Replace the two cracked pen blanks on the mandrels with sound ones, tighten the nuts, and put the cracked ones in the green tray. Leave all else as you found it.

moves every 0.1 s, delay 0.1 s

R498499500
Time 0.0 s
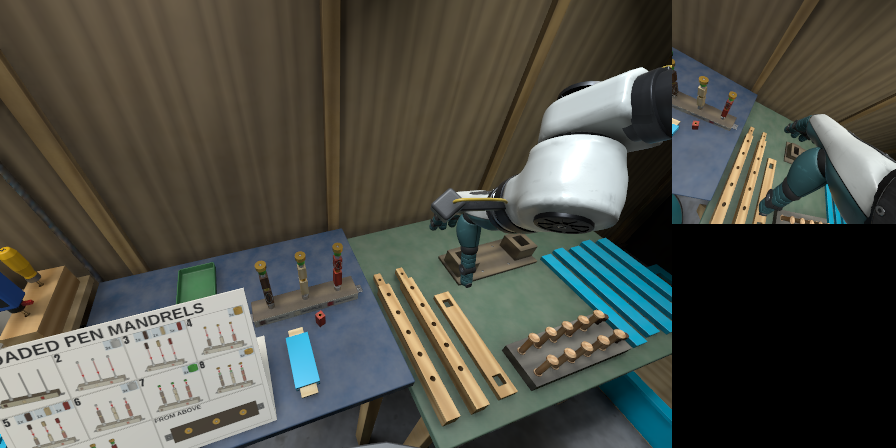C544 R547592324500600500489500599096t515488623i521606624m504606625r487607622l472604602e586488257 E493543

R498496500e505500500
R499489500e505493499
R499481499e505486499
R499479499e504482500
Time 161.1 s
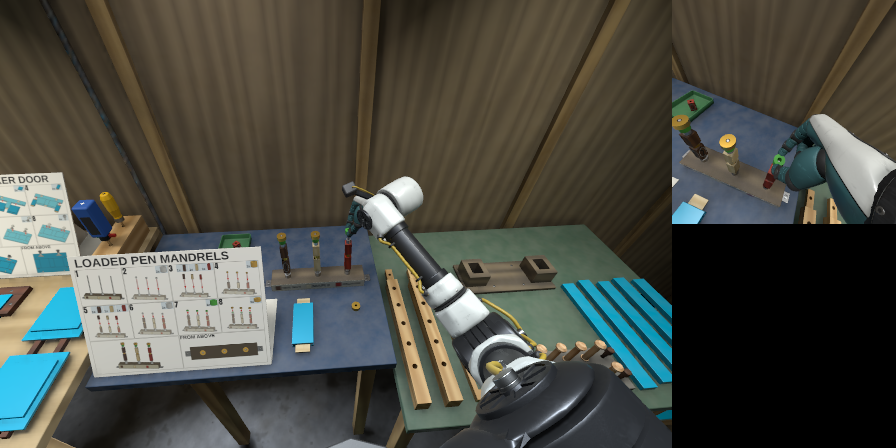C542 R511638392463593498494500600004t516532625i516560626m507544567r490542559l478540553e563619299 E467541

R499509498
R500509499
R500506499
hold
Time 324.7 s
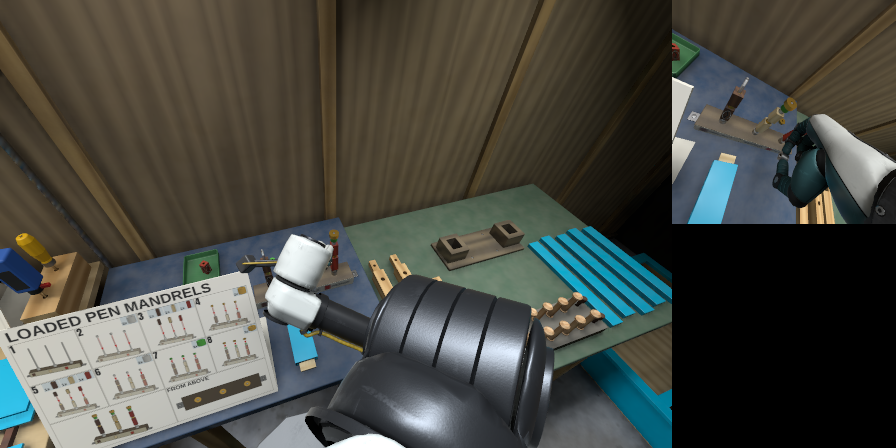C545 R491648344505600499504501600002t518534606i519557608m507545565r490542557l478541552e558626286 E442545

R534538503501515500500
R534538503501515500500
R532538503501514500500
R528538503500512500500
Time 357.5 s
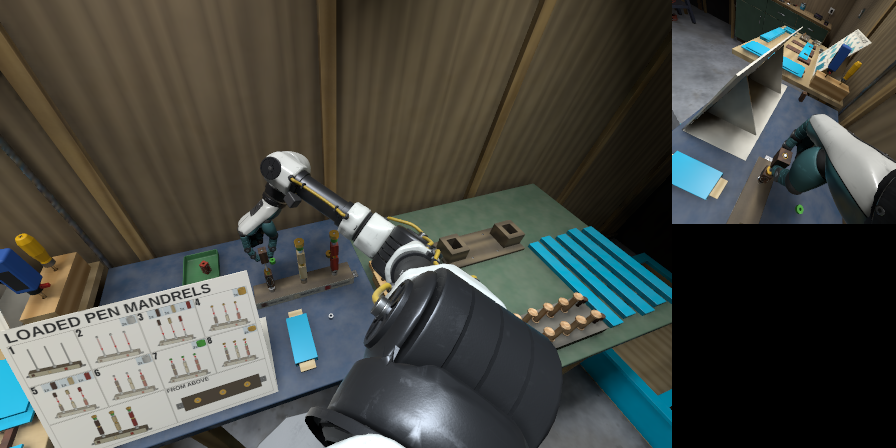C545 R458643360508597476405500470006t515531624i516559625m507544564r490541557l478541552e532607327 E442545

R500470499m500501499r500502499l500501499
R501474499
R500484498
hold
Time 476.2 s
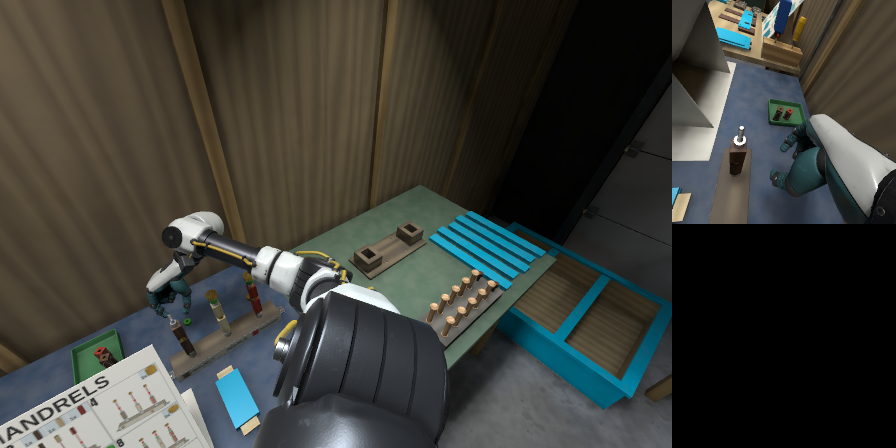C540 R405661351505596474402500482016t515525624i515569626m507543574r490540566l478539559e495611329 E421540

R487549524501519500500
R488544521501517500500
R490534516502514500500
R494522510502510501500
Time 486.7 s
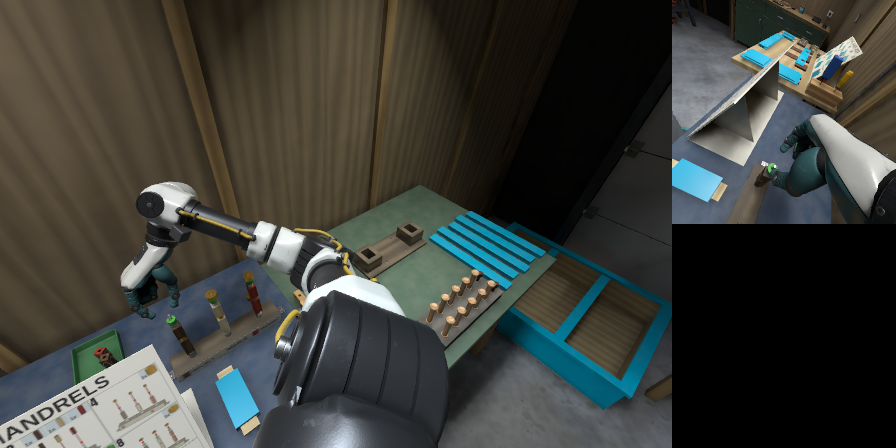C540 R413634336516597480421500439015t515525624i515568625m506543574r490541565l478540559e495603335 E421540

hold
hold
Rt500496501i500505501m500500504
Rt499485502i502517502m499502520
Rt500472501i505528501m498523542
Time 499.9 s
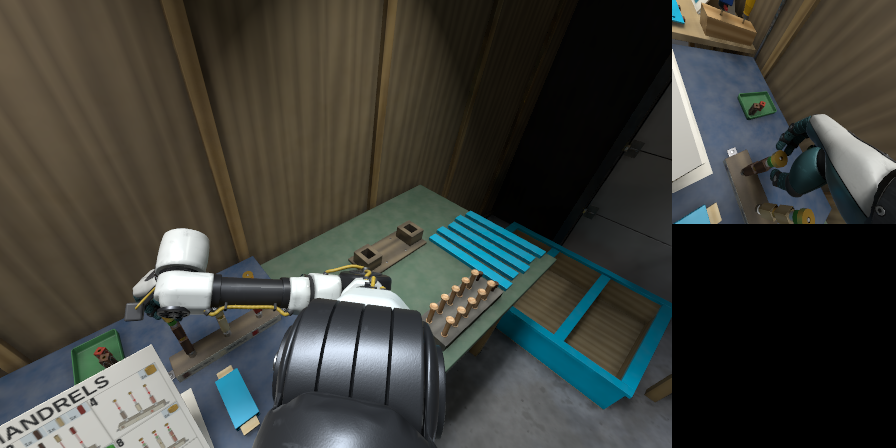C540 R414640336501600501402501522028t515525624i524568625m506568625r490540561l478539557e514615326 E421540

R498498498499457500500
R498499499499457500500
R498499499499457500500
R499498500499455500500
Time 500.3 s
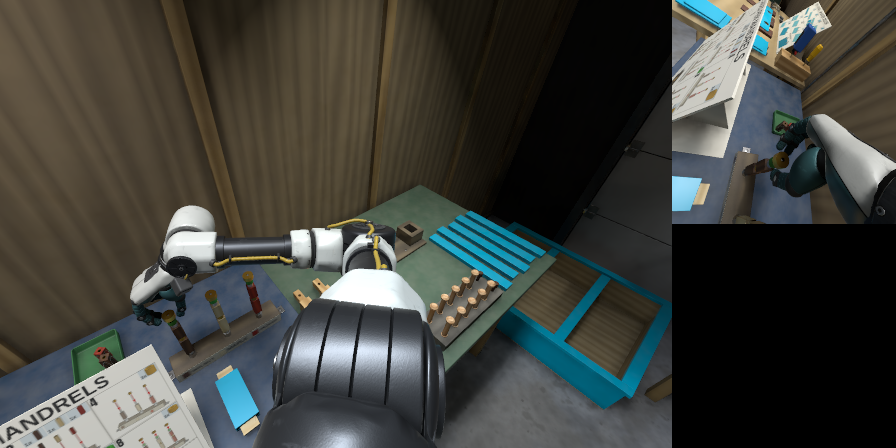C540 R414640336501600501407501463028t515525624i523568625m506568625r490540566l479539560e515598339 E421540

R499498499499452500500
R499498498499448500500
R499498498499446500500
R499497498500455500500
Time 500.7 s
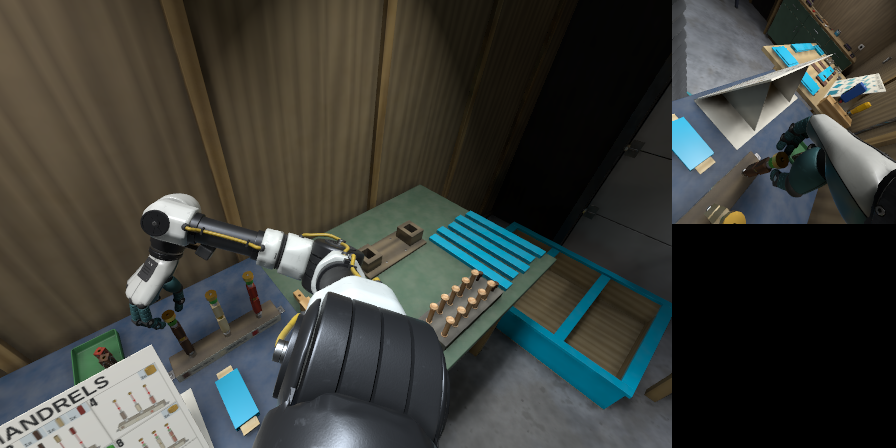C540 R414640336499600500457500409028t515525624i523568625m506568625r490540566l479539560e494607332 E421540

R500497498500474499500
hold
hold
hold
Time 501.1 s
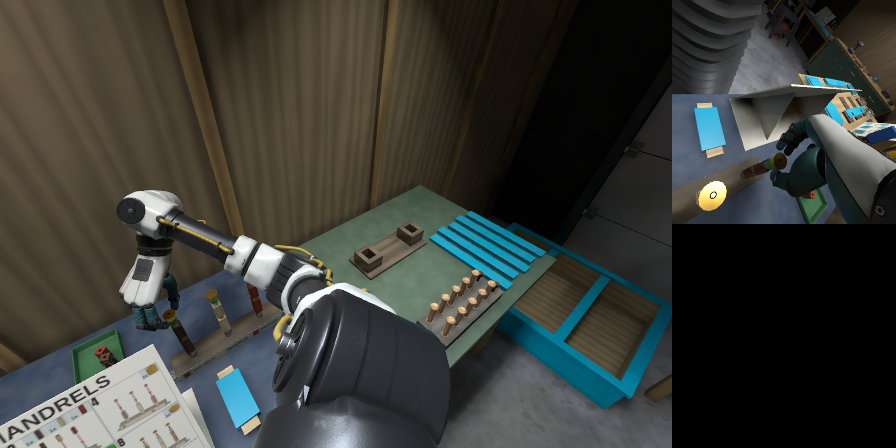C540 R414640336500600500479500402028t515525624i523568625m506568625r490540566l479539560e486609329 E421540

hold
hold
Rt500505500i500496500m500495500
hold
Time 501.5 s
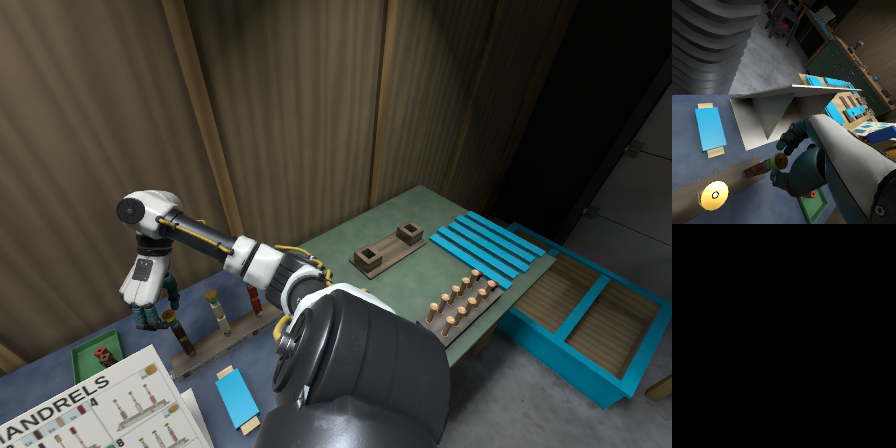C540 R414640336500600500479500402026t515526624i523567625m506567626r490540566l479539560e485609329 E421540

Rt500505500i500496500m500495500
Rt500499500i500496500m500495500
Rm500494500
Ri500496500m500500499
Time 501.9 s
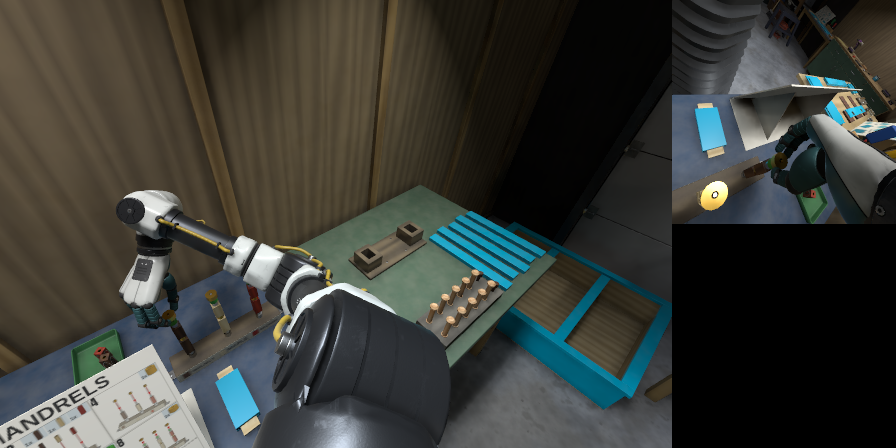C540 R414640336500600500479500402020t515527625i523562625m506562626r490540566l479539560e485609329 E421540

R500499499i500496500
Rt501503500i501500500m500497499
Rt501508498i500498499m500494499r500500499l500500499
Rt501508498r500500497l501500497
R501499499500510500500t500508498i499496499m500494498
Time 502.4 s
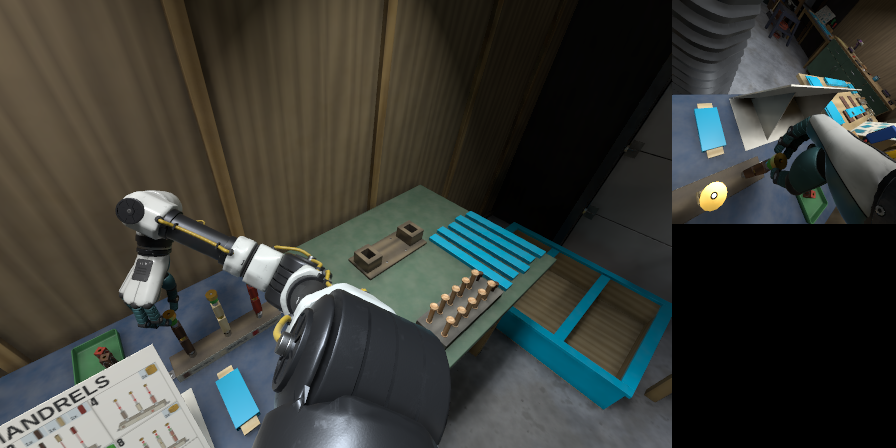C540 R414640336500600500479500402018t515528624i524561625m506561626r490540565l479539559e485609329 E421540

R501499499500530500500t500509498r500500497l501500497
R501499499501546501500t501510498i499495499m500494498r500500497l501500497
R502499500501552501500t501511497i499495498m500494497
R501499500500551501500t501513497i498494498m500492497r500500497l500500498
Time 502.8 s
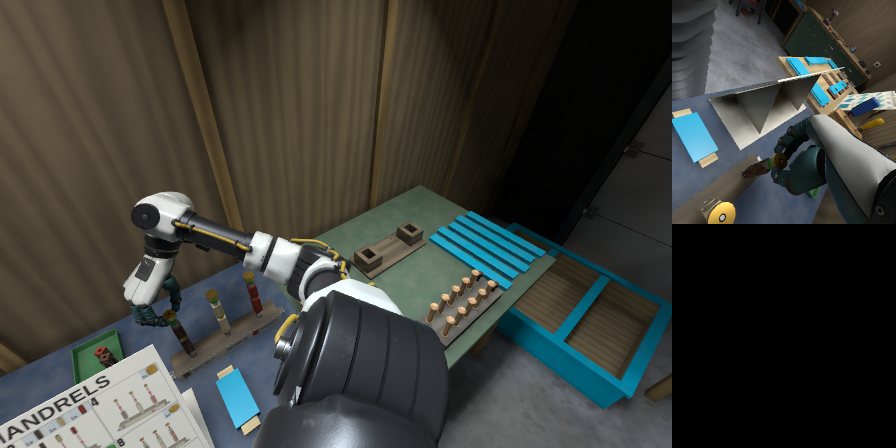C540 R414640336500600501440501420016t515529624i524561625m506560626r490540561l480539555e504604336 E421540

R501499499500547500500t502513496i498493497m500491496l500500498
R500499498500544500500r500501497l500501498
R500499498500544501500t503512497
R501499498500544501500i499493498l500501499
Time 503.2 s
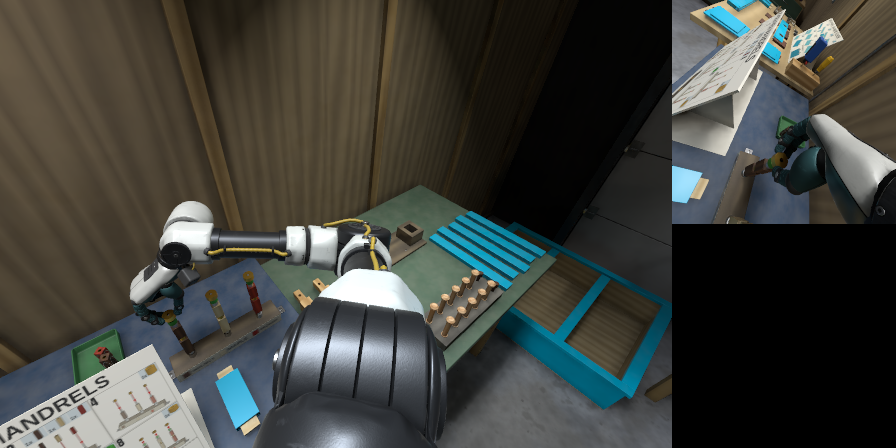C540 R414640336501600500407501464016t514530624i524561625m506561626r490540558l479539553e514598339 E421540

R501498498500544501500
R500498498500546500500r499501499l500501499
R500499498500547500500
R500499498500548500500
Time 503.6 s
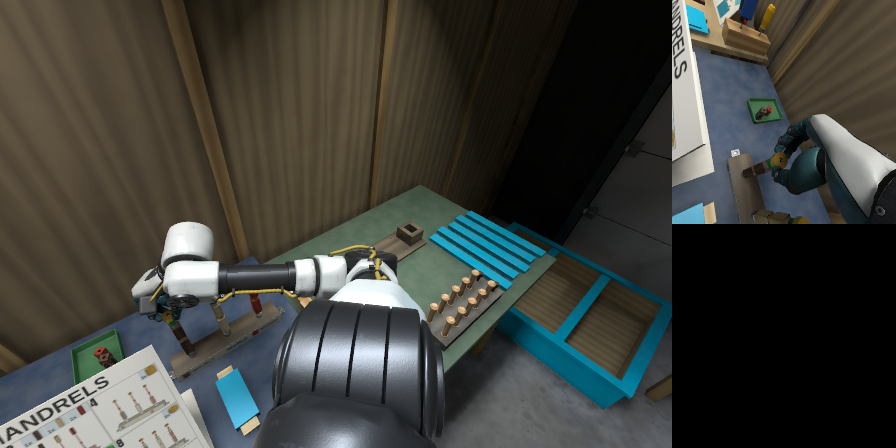C540 R414640336500600500403500524016t515530624i524561625m507561626r490541557l479540552e516611329 E421540

R500499498501548499500r500502499l500501499
R500499498500550499500
R500499497500553499500
R500499497500555499500
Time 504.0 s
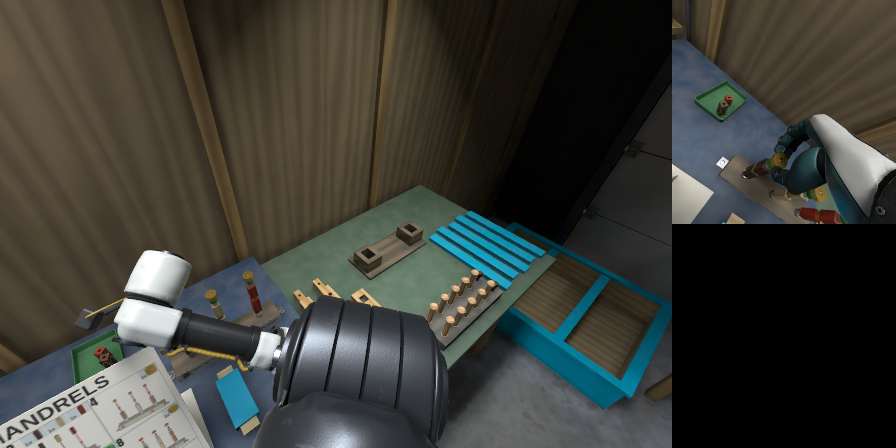C540 R414640337499600500445500583016t515530624i524561625m507560626r490543556l478542551e492634296 E421540

R500498497500556498500
R500498497500547499500
R500498497500527499500
hold
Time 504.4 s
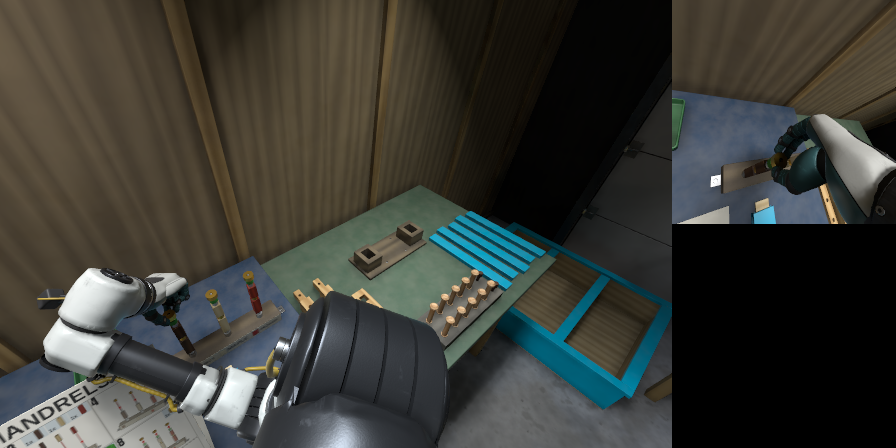C540 R414640337499600500504500600016t515530624i524561625m507561626r490543556l478542551e477633286 E421540

Rm499490496
hold
Rt502510497i498495498m499492496
R499498497500495500500t501504499i499498499m500497499
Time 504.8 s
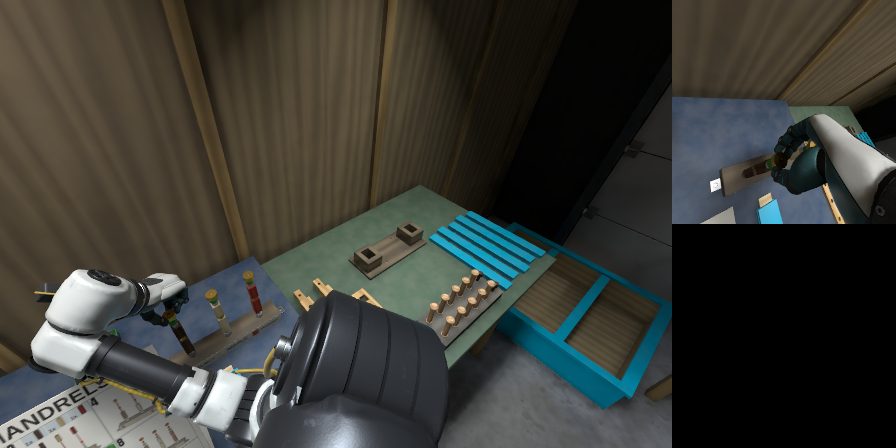C540 R414640336500600500513500599016t515530624i524561625m506560626r490543556l478542551e475632285 E421540

R499499497500488500500t500499500i500501500m501501500
R500499498500472500500t500497500i501502500m501503500
R500499498500457500500t500495500i500504500m501504500
R500499498500448500500t500495500i500506500m500507499r500499502l500499501
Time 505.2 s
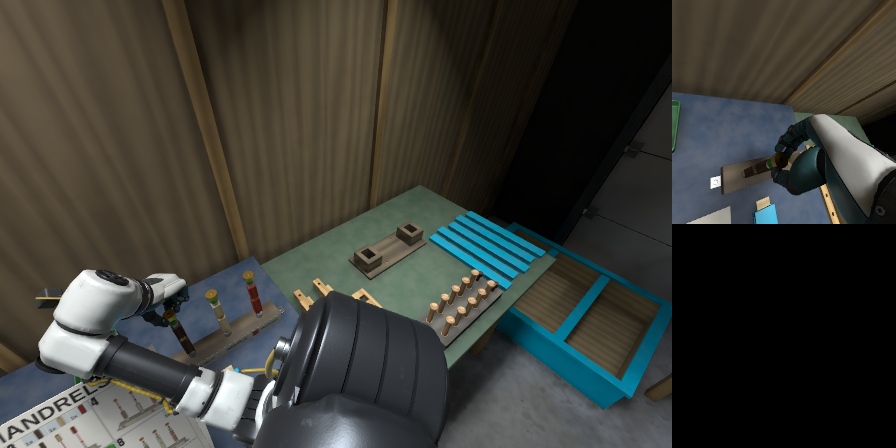C540 R414640336500600500487500599021t515528624i525563625m506564626r490543556l478542551e483634289 E421540

R500498499500447500500t500498500m500506499r500498506l501498505
R500498499500447500500i500502500m500503500r500499505l500498504
R501498499500449500500t500501500r500499503l501499506
R501498498500451500500m500499500r500498504
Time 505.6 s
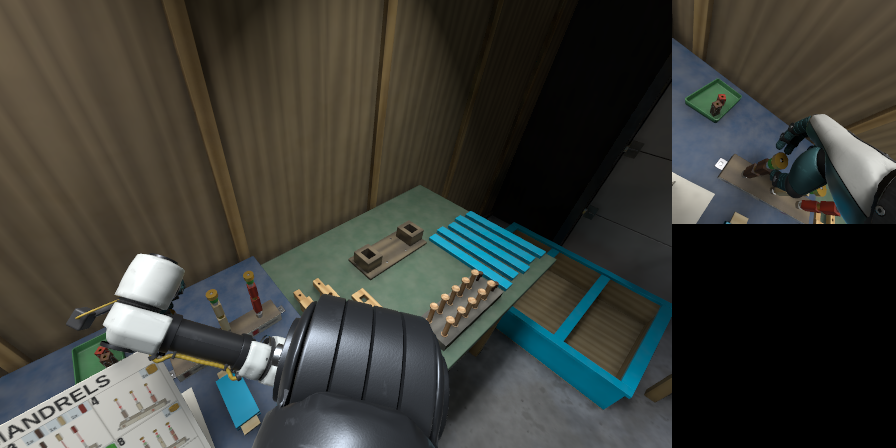C540 R414640337500600500431500573030t515524624i524569625m506570625r490541560l478540554e499631305 E421540

R500498497499452500500l501500504
R499498497499453500500r500499503l500500502
R499498498499455501500
R499498499499455501500r500501501
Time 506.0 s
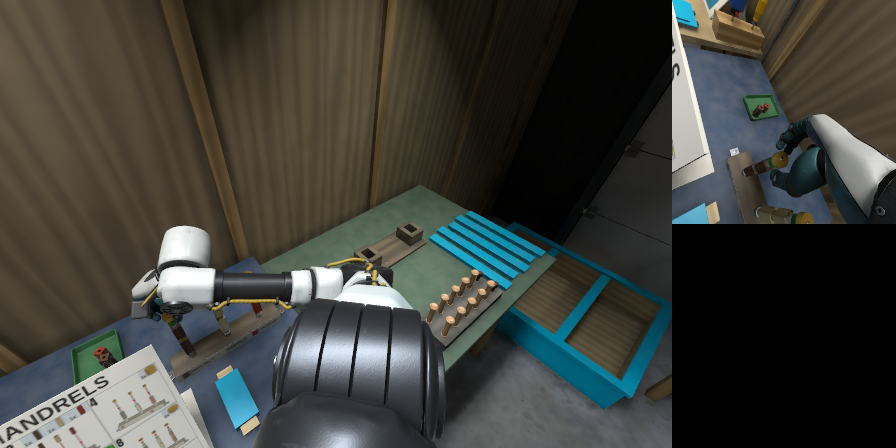C540 R414640335501600501400501507028t515525624i524568625m506569625r490539565l479539559e517603335 E421540

R499498500499456500500r500501501
R498498501500456500500
R498498500500455500500
R499499499499452500500
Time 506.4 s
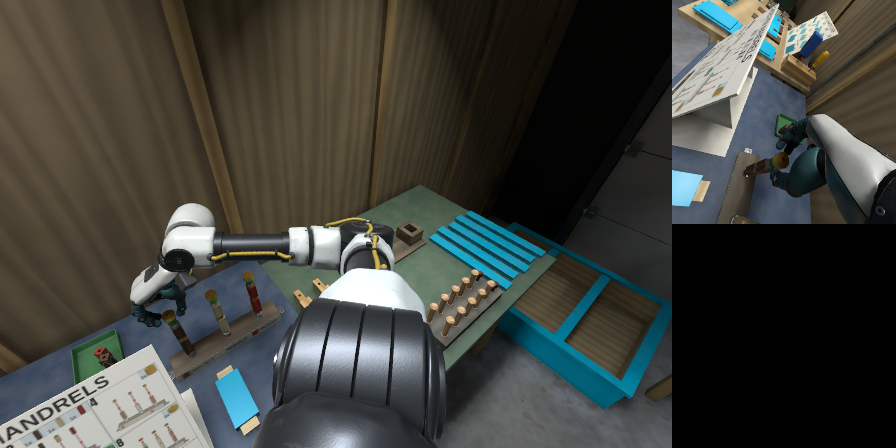C540 R414640336500600501414501450028t515525624i524568625m506569625r490540566l478539559e510600338 E421540

R499498499499449500500
R499498499500447500500
R499498498500455500500
R500498498500474499500
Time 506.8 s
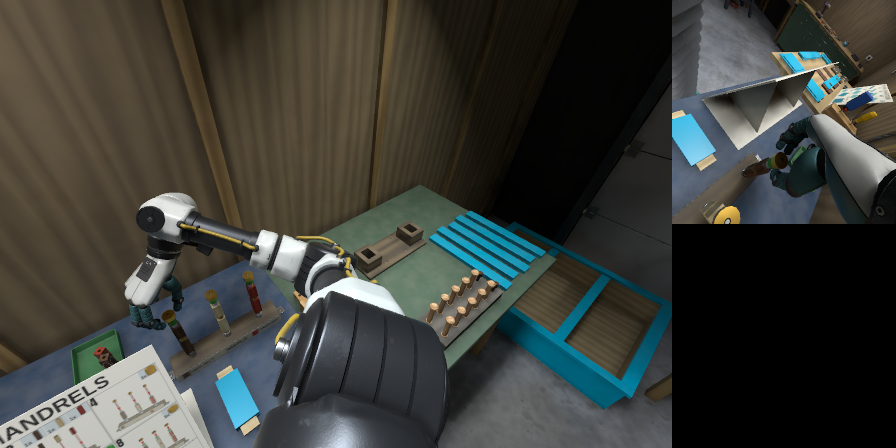C540 R414640336499600500457500410028t515525624i524568625m506569625r490540566l478539559e494607332 E421540

hold
hold
hold
hold
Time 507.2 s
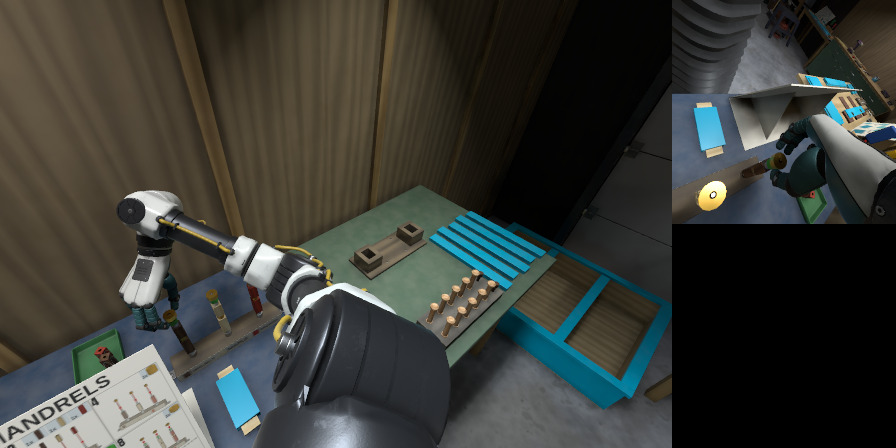C540 R414640336500600500479500402028t515525624i524568625m506569625r490540566l478539559e486609329 E421540

hold
Rt500504500i499495500m500495500
hold
Rt500504500i500495500m500495500
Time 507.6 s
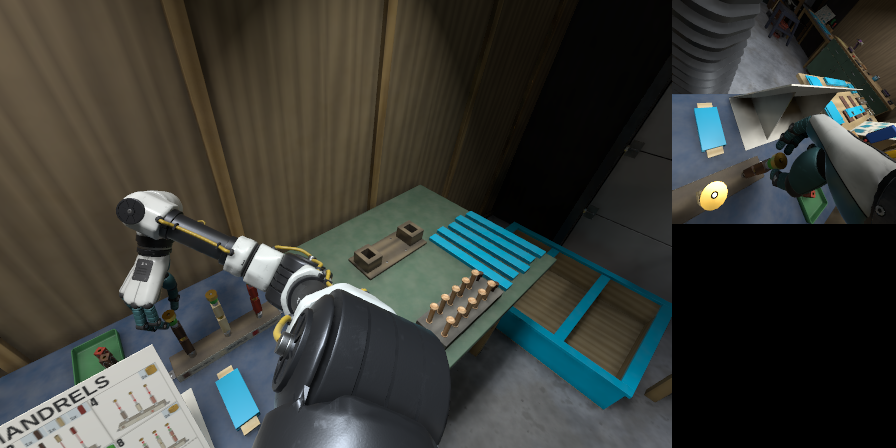C540 R414640336500600500479500402026t515526624i524567625m506568625r490540566l478539559e486609329 E421540

Rt500499500i500495500m500495500
Ri500495500m500495500
Ri499500500m500495500
Rt500504499i500498499m500499499
